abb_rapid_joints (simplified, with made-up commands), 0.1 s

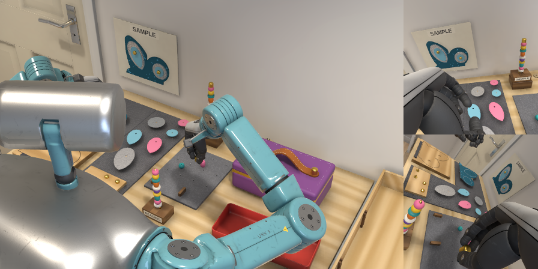R joints 81 24 -53 108 68 -86 16, 499 -23 189, 1 0 -100, 56 83 0, 8, tips 16 37 123, 23 59 125, 6 60 125. L joints 49 60 -12 127 61 -87 72, 512 281 220, 18 -47 -87, -94 -35 0, 10, tips 18 -29 106, 18 -65 108, 6 -44 74. Torso joints 226. Base. Camera -341 -551 1026, 68 41 -61, 52 -85 0
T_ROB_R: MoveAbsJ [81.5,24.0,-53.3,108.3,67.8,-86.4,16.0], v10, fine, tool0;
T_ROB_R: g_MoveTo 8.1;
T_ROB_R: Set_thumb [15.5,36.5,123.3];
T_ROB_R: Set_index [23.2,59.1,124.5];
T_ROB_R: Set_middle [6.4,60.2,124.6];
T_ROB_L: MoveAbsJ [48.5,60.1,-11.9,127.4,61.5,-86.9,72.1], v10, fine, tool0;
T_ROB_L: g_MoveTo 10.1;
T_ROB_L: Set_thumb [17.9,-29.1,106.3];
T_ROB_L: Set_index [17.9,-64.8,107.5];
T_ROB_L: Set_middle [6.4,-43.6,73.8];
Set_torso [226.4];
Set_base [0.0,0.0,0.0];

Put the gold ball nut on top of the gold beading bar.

T_ROB_R: MoveAbsJ [81.8,18.5,-55.1,108.0,69.1,-85.8,13.9], v300, fine, tool0;
T_ROB_R: g_MoveTo 0.0;
T_ROB_R: Set_thumb [15.7,42.2,121.5];
T_ROB_R: Set_index [23.0,55.8,123.4];
T_ROB_R: Set_middle [6.2,57.4,123.4];
T_ROB_L: Set_thumb [17.8,-28.6,106.7];
T_ROB_L: Set_index [17.9,-64.8,107.4];
T_ROB_L: Set_middle [6.4,-43.6,74.0];
